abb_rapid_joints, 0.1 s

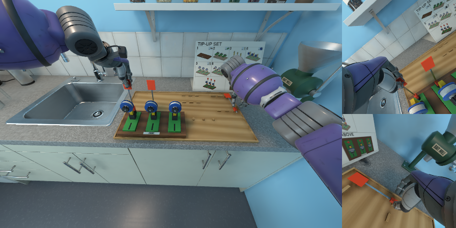R joints 95 26 -58 54 26 -109 103, 633 -326 53, 0 0 -100, 1 -100 0, 22, tips 15 28 124, 23 66 126, 6 66 126, -10 40 66. L joints 144 51 -114 107 71 -61 62, 572 196 194, 7 1 -100, -100 1 -7, 0, tips 15 -42 124, 24 -52 125, 7 -52 125, -10 -43 56. Torso joints 448. Base. Head 2 44. Camera 161 3 427, 72 3 -69, 4 -100 0
T_ROB_R: MoveAbsJ [95.1,25.7,-58.4,54.4,26.3,-108.9,103.0], vmax, fine, tool0;
T_ROB_R: g_MoveTo 22.3;
T_ROB_R: Set_thumb [14.6,28.4,124.1];
T_ROB_R: Set_index [23.3,65.6,125.6];
T_ROB_R: Set_middle [6.1,65.9,125.8];
T_ROB_R: Set_ring [-10.0,40.2,65.7];
T_ROB_L: MoveAbsJ [143.8,50.9,-114.3,107.5,71.1,-61.4,62.0], vmax, fine, tool0;
T_ROB_L: g_MoveTo 0.0;
T_ROB_L: Set_thumb [15.2,-41.7,123.6];
T_ROB_L: Set_index [24.3,-51.9,124.9];
T_ROB_L: Set_middle [6.5,-51.9,125.3];
T_ROB_L: Set_ring [-10.1,-43.0,55.7];
Set_torso [447.9];
Set_base [0.0,0.0,0.0];
Set_head [2.0,43.9];

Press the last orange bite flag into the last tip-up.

T_ROB_R: MoveAbsJ [95.2,25.5,-58.4,54.0,26.3,-108.7,102.9], vmax, fine, tool0;
T_ROB_R: Set_thumb [14.8,27.9,124.1];
T_ROB_R: Set_middle [6.0,66.0,125.8];
T_ROB_R: Set_ring [-10.0,40.2,65.8];
T_ROB_L: MoveAbsJ [142.9,51.0,-114.6,107.6,70.2,-60.9,62.4], vmax, fine, tool0;
T_ROB_L: Set_thumb [21.3,-81.8,98.5];
T_ROB_L: Set_index [17.8,-31.2,113.9];
T_ROB_L: Set_middle [3.6,-29.9,111.1];
T_ROB_L: Set_ring [-10.1,-43.1,55.7];
Set_base [-0.1,0.0,0.0];
